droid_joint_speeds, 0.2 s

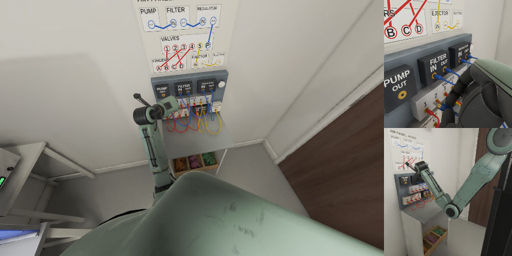R joints 47 22 118 -34 -89 71, 428 -529 1100, 46 -45 -77, -55 -82 16, 0, tips 22 42 127, 25 66 130, 8 54 76, -13 52 68. Torso joints 652. Base. Head -65 52. Camera 61 -68 1625, 26 -56 -79, -91 -42 0

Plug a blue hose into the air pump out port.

[-0.21, 0.56, -0.91, -0.49, -0.48, 0.78, 1.00, 0.000, 0.000, 0.000, 0.000, 0.000, 0.000, 0.000, 0.000, 0.000, 0.000, 0.000, 0.000, 0.000, 0.000, 0.000, 0.00, 0.00, 0.00]
